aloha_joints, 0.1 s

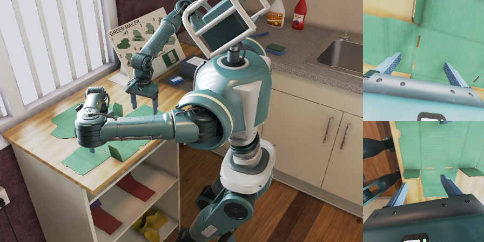R joints 114 18 -114 108 -73 69 -7, 388 -34 995, 1 0 -100, 100 -2 1, 84. L joints 92 33 -104 94 -89 78 -132, 481 142 926, 0 2 -100, -21 -98 -1, 110. Torso joints 417. Base. Camera -248 1047 1832, 33 -74 -59, -92 -40 -1
[1.613, 0.581, -1.811, 1.641, -1.556, 1.367, -2.296, 1.00, 1.987, 0.320, -1.987, 1.890, -1.266, 1.206, -0.125, 0.76, 0.417, 0.000, 0.000, 0.000]

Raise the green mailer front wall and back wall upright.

[1.592, 0.577, -1.817, 1.631, -1.572, 1.348, -2.298, 1.00, 1.988, 0.277, -2.015, 1.971, -1.302, 1.140, 0.176, 0.76, 0.417, 0.000, 0.000, 0.000]
